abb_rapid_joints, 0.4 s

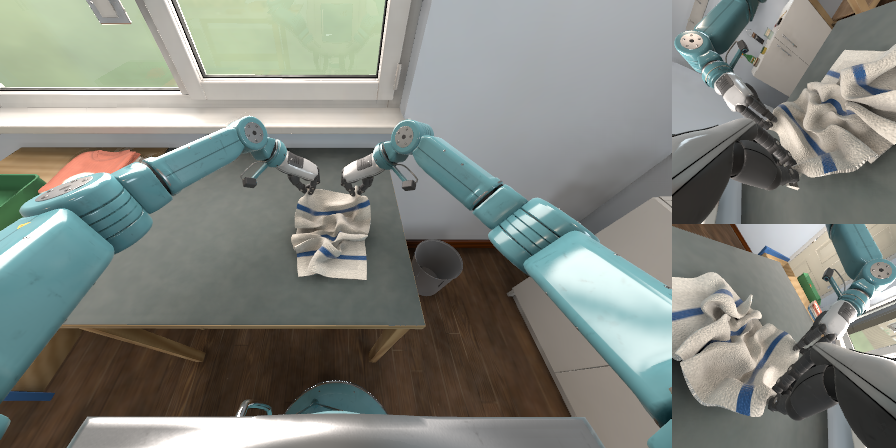R joints 73 15 -56 59 79 -64 -65, 642 -54 848, 27 1 -96, 3 100 1, 1, tips 15 35 125, 21 50 125, 4 52 127. L joints 83 21 -77 57 101 -55 -70, 649 83 849, 27 -1 -96, -1 100 -2, 0, tips 17 -40 125, 22 -54 127, 4 -47 125. Torso joints 246. Base. Head 0 52. Camera 169 0 1294, 62 0 -78, 0 -100 0
T_ROB_R: MoveAbsJ [73.3,15.0,-56.2,58.7,78.9,-63.8,-64.5], vmax, fine, tool0;
T_ROB_R: g_MoveTo 0.9;
T_ROB_R: Set_thumb [15.3,35.2,125.2];
T_ROB_R: Set_index [21.2,50.2,125.5];
T_ROB_R: Set_middle [4.4,52.1,126.9];
T_ROB_L: MoveAbsJ [83.2,21.1,-77.4,56.5,101.1,-54.7,-70.2], vmax, fine, tool0;
T_ROB_L: g_MoveTo 0.0;
T_ROB_L: Set_thumb [16.9,-39.9,125.3];
T_ROB_L: Set_index [22.4,-54.5,126.6];
T_ROB_L: Set_middle [3.8,-47.4,124.7];
Set_torso [246.5];
Set_base [0.0,0.0,0.0];
Set_head [0.0,51.6];

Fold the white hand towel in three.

T_ROB_R: MoveAbsJ [71.9,20.8,-56.0,72.6,76.6,-64.5,-56.6], vmax, fine, tool0;
T_ROB_R: g_MoveTo 0.0;
T_ROB_R: Set_thumb [21.3,81.9,98.5];
T_ROB_R: Set_index [17.3,20.6,108.0];
T_ROB_R: Set_middle [5.3,32.9,115.5];
T_ROB_L: MoveAbsJ [84.2,28.4,-78.1,71.1,97.5,-52.4,-62.4], vmax, fine, tool0;
T_ROB_L: Set_thumb [21.6,-85.6,97.7];
T_ROB_L: Set_index [17.5,-22.8,108.3];
T_ROB_L: Set_middle [5.5,-34.0,116.0];
Set_base [0.0,0.2,0.0];
Set_head [0.2,51.6];
